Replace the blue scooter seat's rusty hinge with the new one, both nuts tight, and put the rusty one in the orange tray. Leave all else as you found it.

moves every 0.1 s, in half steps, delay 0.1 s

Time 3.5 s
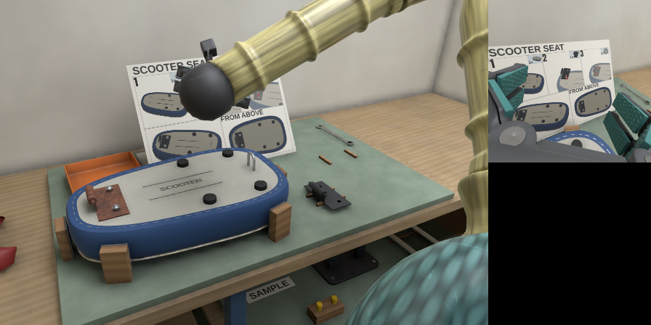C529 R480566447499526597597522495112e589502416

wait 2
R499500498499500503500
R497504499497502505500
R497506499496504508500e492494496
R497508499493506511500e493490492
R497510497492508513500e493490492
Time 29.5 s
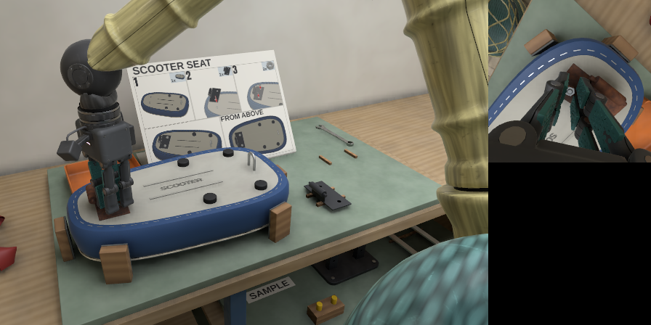C529 R438602394500600500431500572015e539479380

hold
hold
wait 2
R500500500500500500485
Re503502508
hold
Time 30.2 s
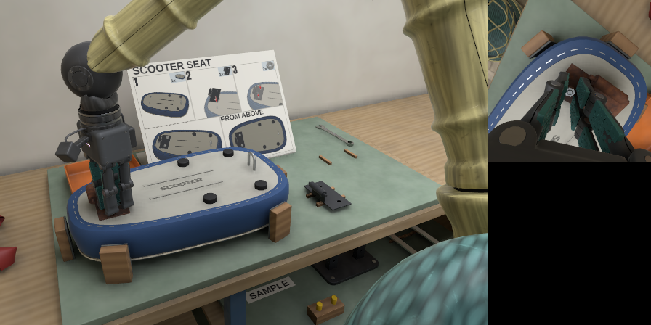C529 R438602394500600500432500573010e539479380

hold
R499500498500492500500
R499498498500450500500
R499498498500408500500e525536576
R500498500500390500500
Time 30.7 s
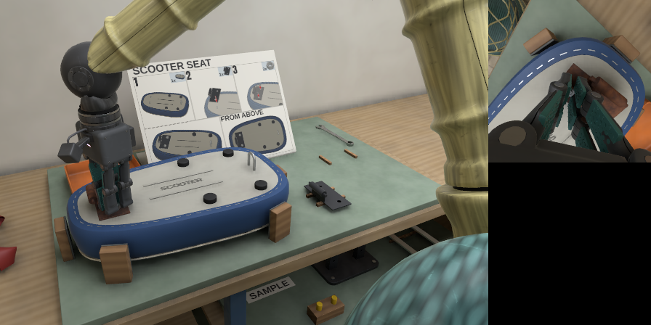C529 R438602394500600501415500553008e542482388

R500498500500386500500e529552592
R500498500500386500500
R500498500498386501500e520558580
R500498500500386500500e518560574
R500498500500386500500
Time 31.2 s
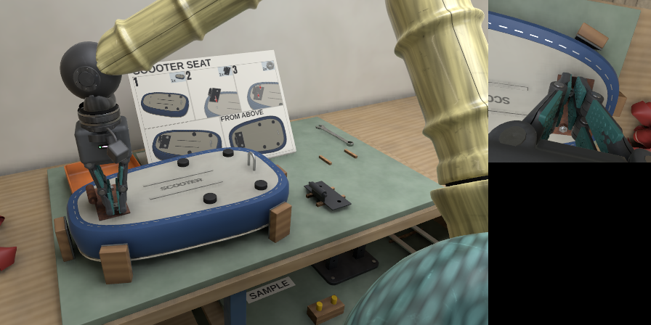C529 R438602394500600501413501450008e548497409

R500498500500386500500e512556561
R500498500500386500500
R500498500500388500500e506554551
R500496500500390500500
R500496500500392500500e504550539
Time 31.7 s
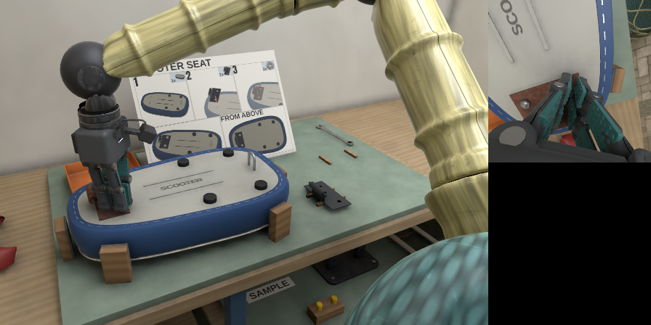C529 R438602393500600501504501400008e550511423

R500496500500392500500
R500496500500392500500e500546532
R500496500500392500500
R500496500500392500500e498540526
R500496500503394501500
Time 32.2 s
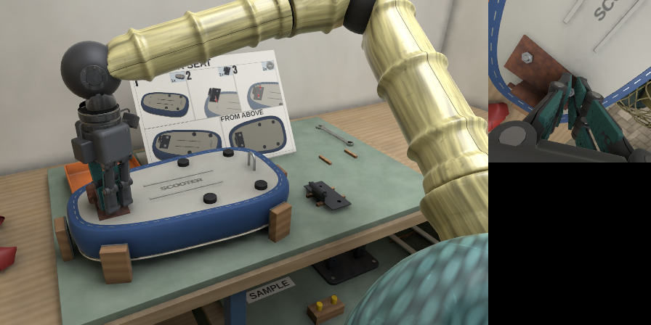C529 R437602393500600500588500452008e551524432

R500496500501396502500e499538522
R500496500500398500500
R500496500502398499500e496536518
R500496500502396499500
R500496500500396500500e497532516
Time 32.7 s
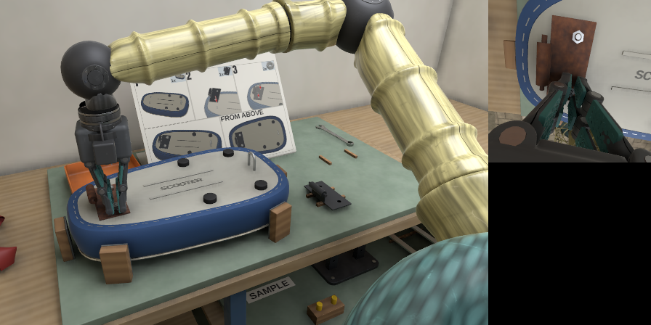C529 R437602393500600500588500548008e550534437

R500496500500396500500
R500496500500402500500e497528511
R500496500500436500500
hold
hold
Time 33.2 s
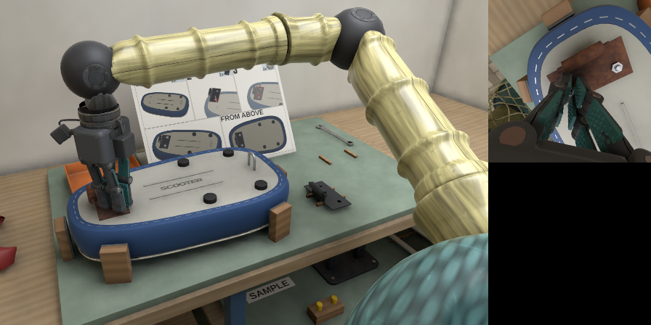C529 R437602393500600500529500596008e549540440

R500496500501500502500
hold
R500496500502502499510
R500490500502516499507
R500484500500534500500
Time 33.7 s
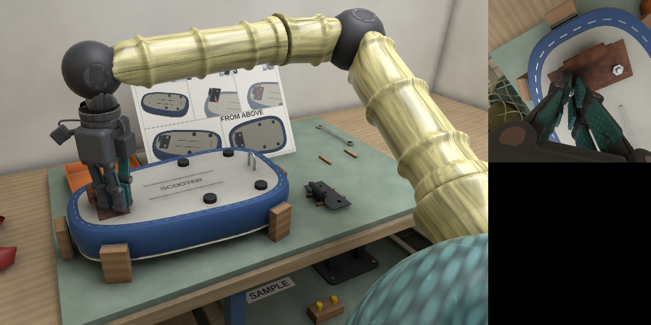C529 R437601393500600500530500595015e550539439

R501488497500562500500e504480492
R502496499500588500500e508476491
R502500499498602501500
R502500499498606501500e508466485
R501500497500606500500
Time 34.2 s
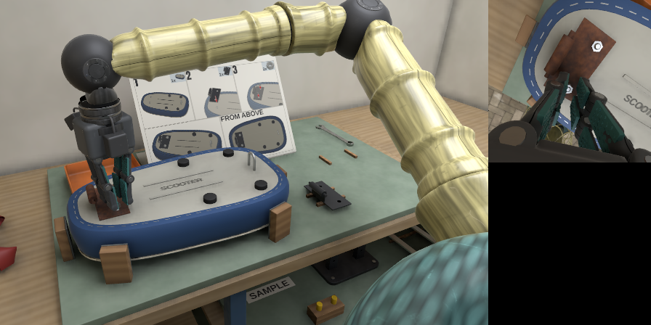C529 R438599394500600500586500550015e551531436

R500500500500606500500e503466482
R500498500500606500500
R500498500498606501500e503464478
R499498498498606501500
R499498498500608500500e502460474
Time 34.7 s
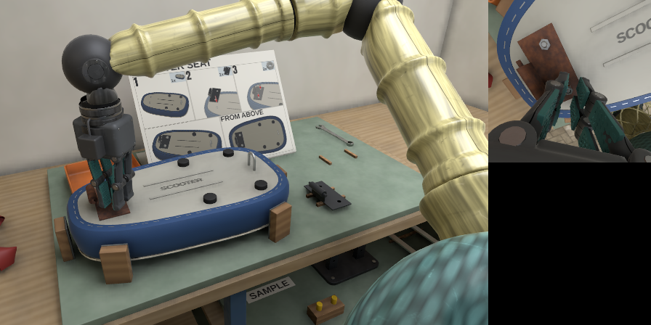C529 R438600394500600500588500453015e552521430

R501498497500608500500
R500500500500606500500e501458470
R500498500498606501500
R500500500498608501500e498454463
R499500498499610498500
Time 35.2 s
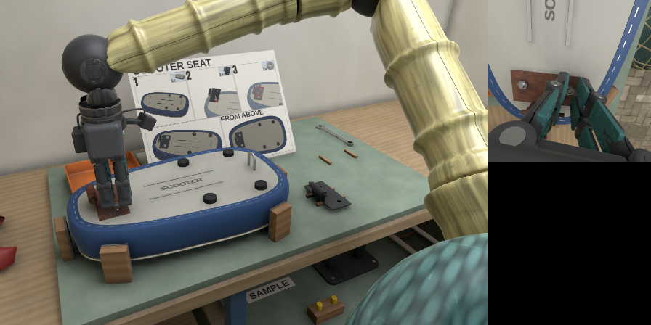C529 R438599394500600500506500400015e552509421

R499498498499612498500e495450453
R499498498500612500500
R502500499498612501500e494448445
R501498497500614500500e491446442
R499498498500616500500
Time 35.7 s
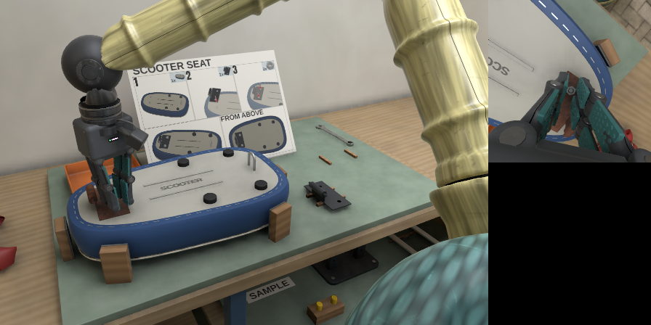C529 R438600394500600500415500447015e549494407

R499500498500616500500e483444423
R499500498500616500500
R497498499500618500500e473450414
R495500497500602500500
R497510499500570500500
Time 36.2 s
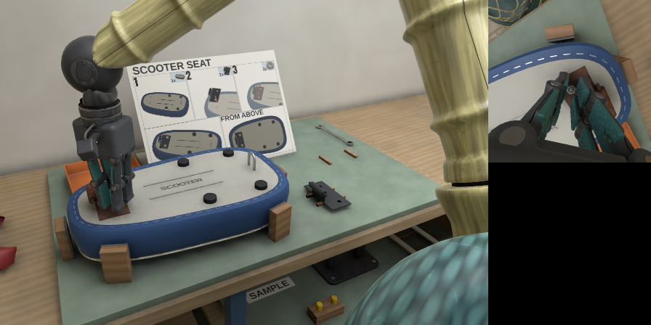C529 R438599394500600500415500553015e542480385

R500514500500540500500
R500508500500516500500
hold
hold
R500498500500500500485
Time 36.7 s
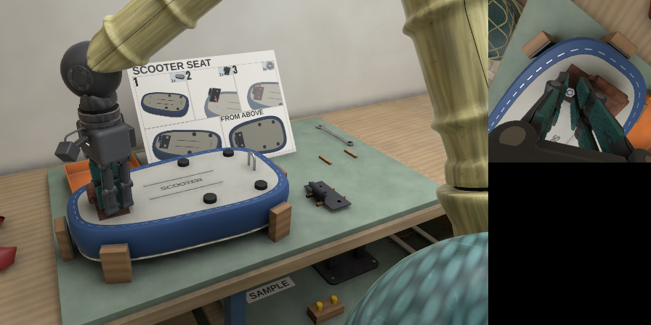C529 R438601394500600500432500573015e539478380

hold
hold
hold
R499500498500494500500
R499500498500456500500e516520543
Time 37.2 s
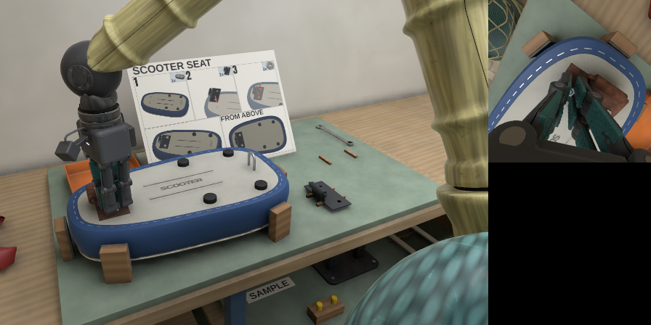C529 R438601394500600500430500572008e539479380

R499500498500412500500
R500498500500390500500e530548591
R500498500500384500500
R500498500498384501500e525556587
R500498500498386501500e521558582
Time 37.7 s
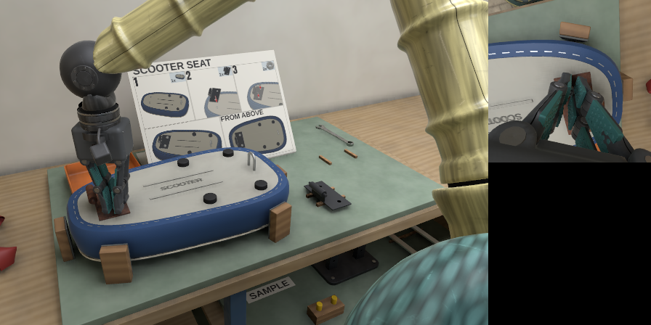C529 R438601394500600501402500482008e547491402

R500498500500386500500e516558575
R499498498500386500500
R499496498500386500500e511556559
R500496500500388500500
R500496500500390500500e508554548
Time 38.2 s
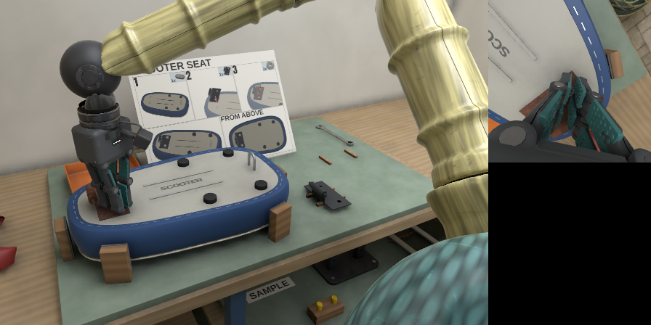C529 R438601393500600500470500405008e550506419

R500496500500390500500
R500496500500390500500e504548539
R500496500500392500500
R500496500500392500500e501544534
R500494500501392502500
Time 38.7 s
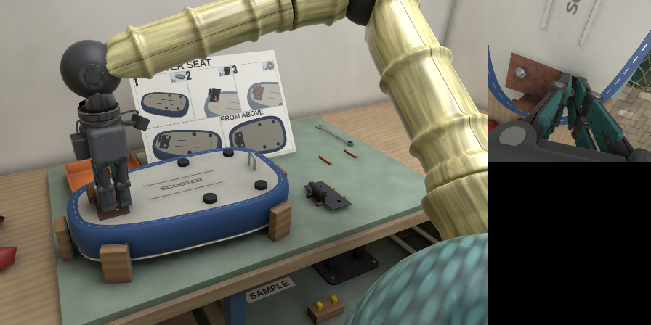C529 R438601393500600500568500426008e551519429

R500494500500394500500e498542526
R500494500502396499500
R500494500501396502500e499538522
R500494500501396502500
R500494500502396499500e497534518
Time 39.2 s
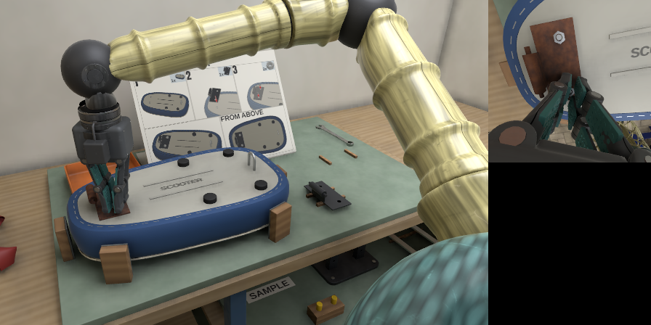C529 R437601393500600500598500518008e550530435

R500494500502396499500
R500494500500396500500e496532514
R500494500501396502500
R500492500501400502500e496528512
R500494500500432500500e494520508
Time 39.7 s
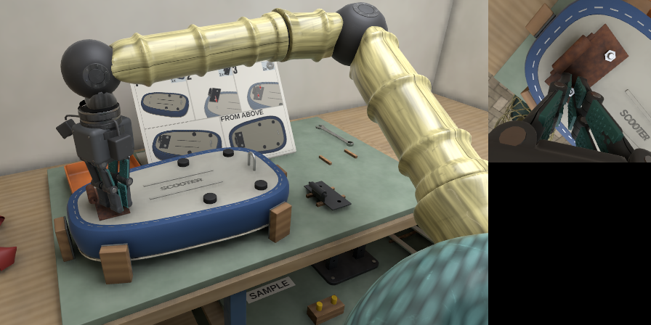C529 R437600393499600500540500592008e550539440

R499502498
R499502498502496499500
hold
R499500498500500500500
R499496498
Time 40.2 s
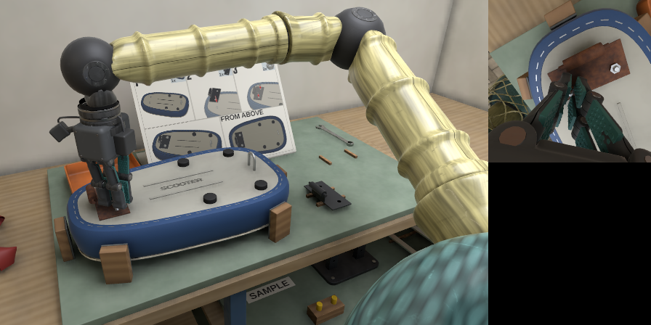C529 R437600393500600500529500596008e549540440

R499490498
R499484498
R502480499
R517480501
R536484501
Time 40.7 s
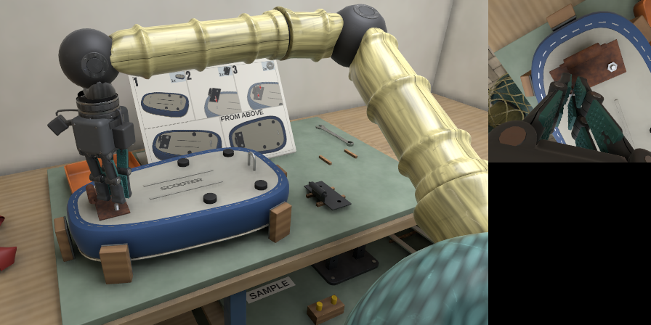C529 R439596393500600500529500596008e551538439

R553490501e548506511
R562498502e556512515
R552508504
R537514503
R519522500
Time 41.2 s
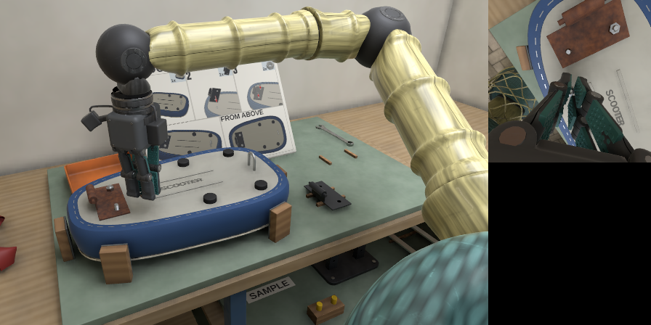C529 R452597394500600500529500596008e564540442

R506528500
R500526500
R497520499
R499512498
R500508500
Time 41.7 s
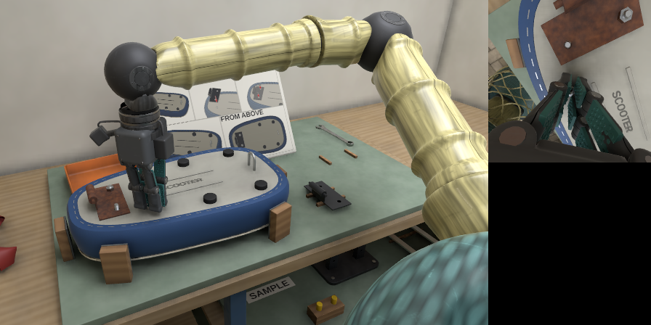C529 R453603394500600500529500596008e564542443

hold
hold
hold
R499502498500500500513
hold
hold
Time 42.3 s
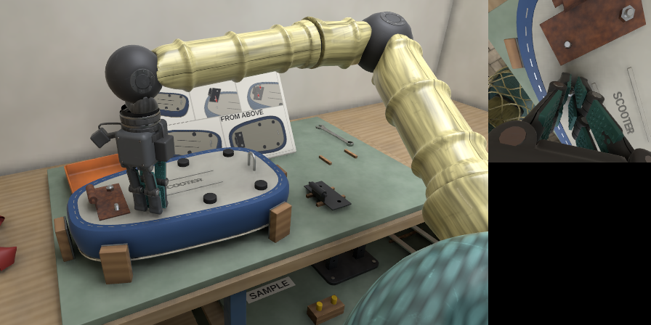C529 R453603394500600500529500596021e564542443

R500498500
R500496500
R500490500
R499482498
R499474498e501496497
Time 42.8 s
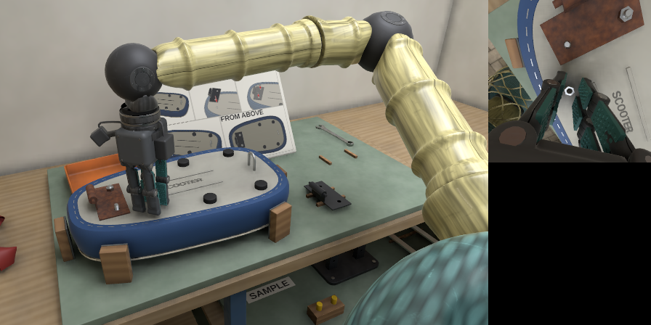C529 R453601394500600500529500596021e564541442

R500468500500510500500e501492496
R500460500500534500500e503478491
R496460501500560500500e504466486
R491472505500582500500e501466485
R487484511500596500500e499466484
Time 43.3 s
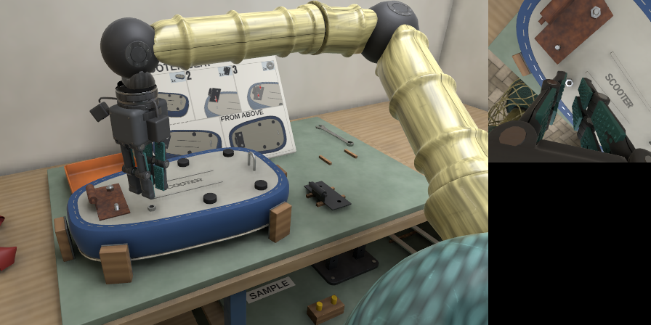C529 R452592394500600500566500575021e565535440

R484492514500602500500e494468483
R484494514498604501500e496466482
R484496514498606501500e498466482
R484496514500606500500e496466480
R483496512500606500500e493466479
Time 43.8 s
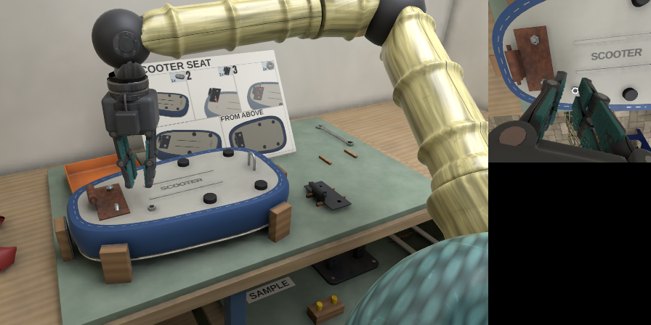C529 R448591399500600500599500486021e563526435

R484496514500604500500e492464477
R485496513500604500500e494462477
R484496514500606500500e491462473
R482496515500606500500e490462472
R483498512500604500500e490460470
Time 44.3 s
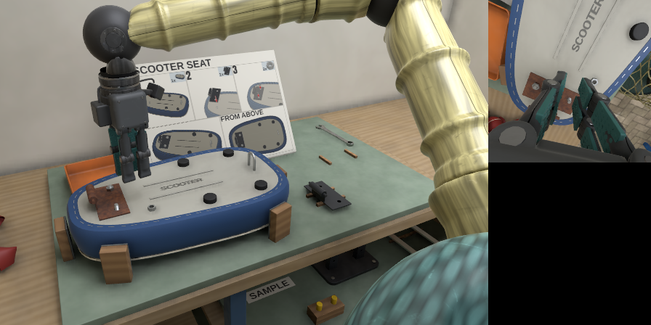C529 R444590403500600500541500409021e561516428

R484496514500604500500e490460470
R484496514500604500500e487460466
R484496514500604500500e487458462
R484496514500606500500e485458461
R484496514500606500500e482456460
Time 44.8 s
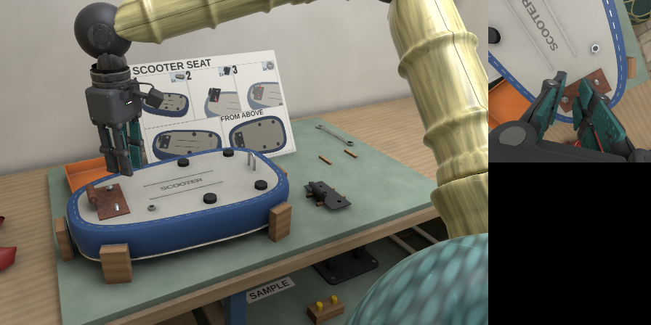C529 R439590407500600500445500417021e557504419

R484496514500604500500e480456454
R483498512500604500500e477458451
R481496513500604500500e477458449
R484496514500602500500e474460448
R485496513500594500500e475464449
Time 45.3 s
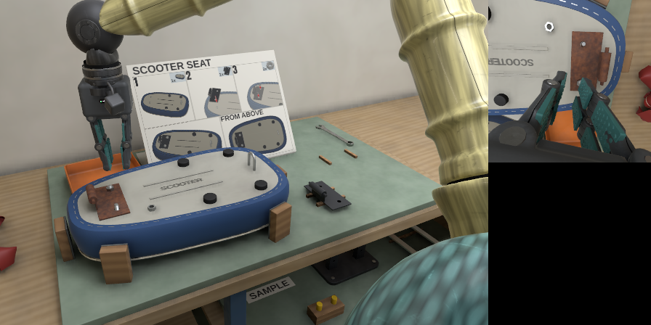C529 R435589412500600500400500501021e550493405

R487496511500582500500e476468453
R491498509500568500500e478474459
R492500507500554500500e483482468
R493498504500538500500e488488477
R496498501502518499500e494494487
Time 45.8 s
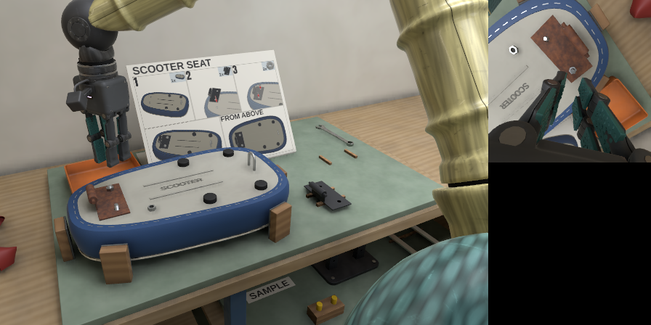C529 R432588414500600499418500557021e544487396

hold
hold
R493516485501498502497
R489530472501496502500
R490536476
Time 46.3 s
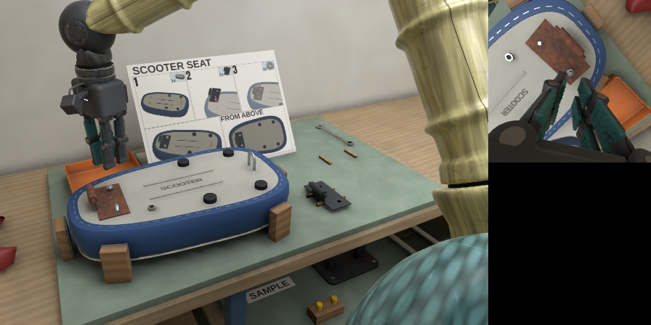C529 R431592411500600501418500558018e541487394

R494536489
R499536498
R500534500498500501500
R499526498e492510513
R500520500500500500500e495508510
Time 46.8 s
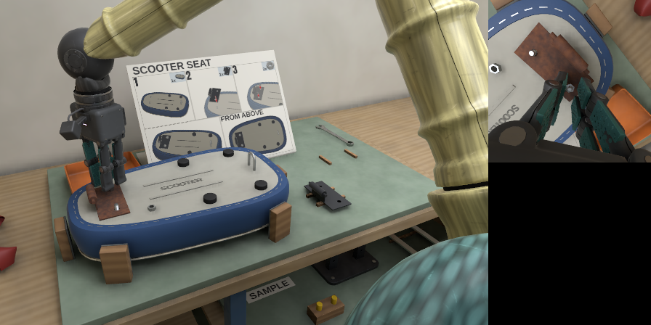C529 R430601410500600500418500558018e538489396

R500512500
R499506498
R499502498
hold
hold
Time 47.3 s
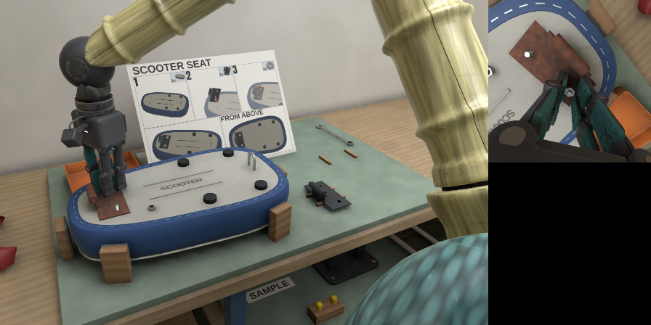C529 R430603410500600500418500558018e537489396

hold
R500500500500500500482
hold
hold
R500498500
R500498500500476500500
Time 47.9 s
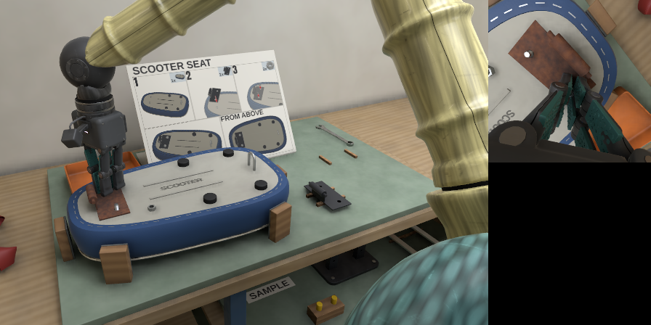C529 R430603410500600500418500558006e537489396

R500498500500430500500e517528545
R500498500502400499500e524544566
R500498500501392502500
R500498500501390502500e521548563
R500496500500390500500
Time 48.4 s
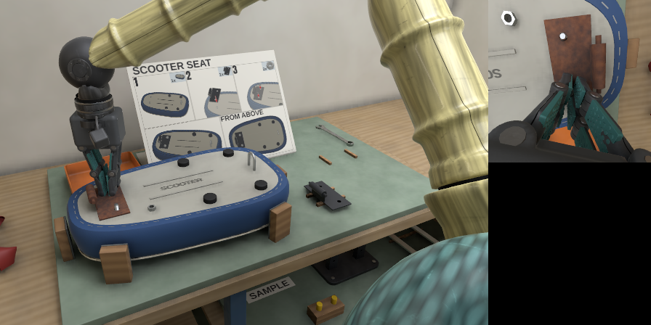C529 R430603410500600500403500474006e543500411

R500496500500392500500e516550554
R500496500501392502500
R500496500501390502500e513550546
R500496500500390500500
R500496500500390500500e508546537
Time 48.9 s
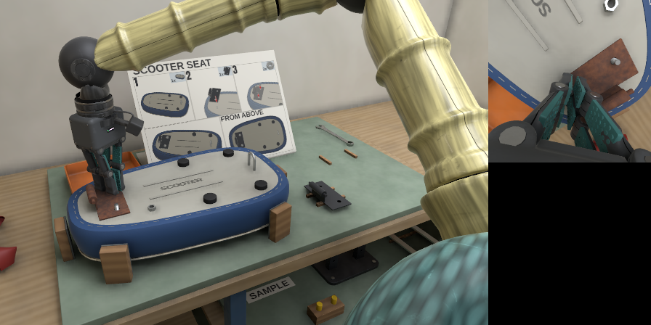C529 R430603410500600500474500403006e546513424

R500496500501392502500
R500496500501392502500e506542532
R500496500503394501500
R500496500501396502500e504538524
R500496500501396502500e504540524
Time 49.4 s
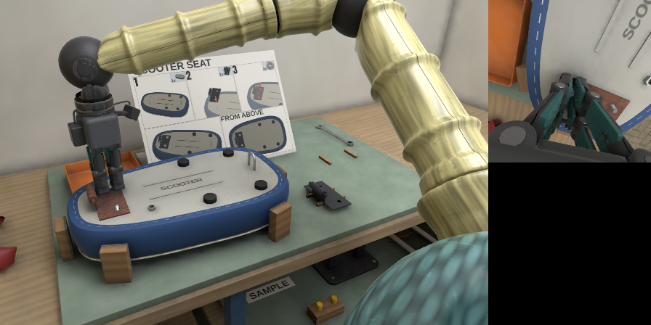C529 R430603410500600500569500427006e547524432

R500496500501396502500
R500496500503396501500e500534519
R500496500503396501500
R500496500500396500500e499532517
R500496500502396499500
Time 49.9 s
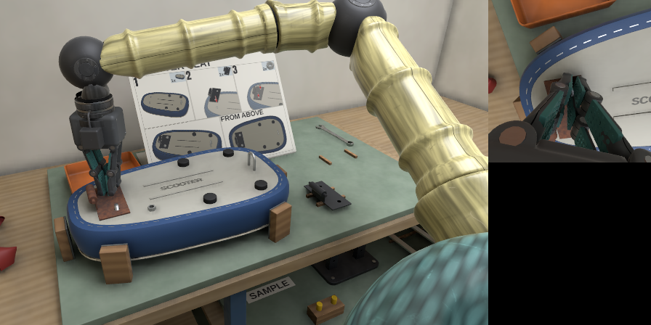C529 R430603409500600500598500518006e547534437

R500496500503396501500e498530513
R500496500501396502500
R500496500500396500500e497528511
R500496500502400499500
R500496500503436501500
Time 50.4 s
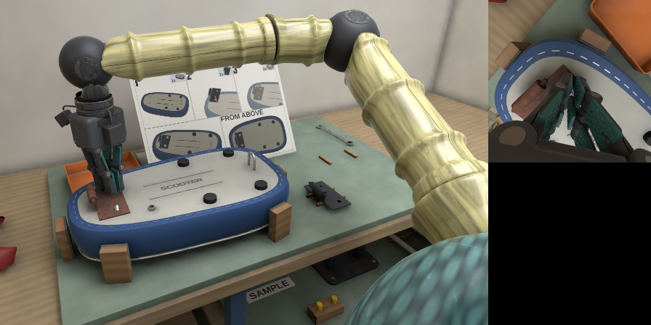C529 R430603409500600500539500592006e547542440

R500496500501476502500
R500496500500496500500
hold
R500496500500504500510
R500488500500516500509e499496498
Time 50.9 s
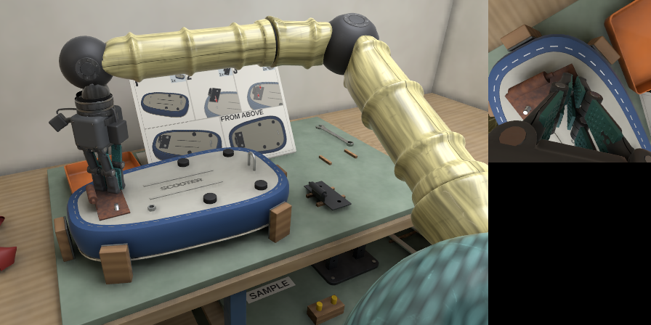C529 R430603410500600500530500596011e547542440

R500484500500534500500e501490496
R501490497500562500500e504480492
R502496499500588500500e505474490
R503500501500600500500
R502500499497602499500e504472488
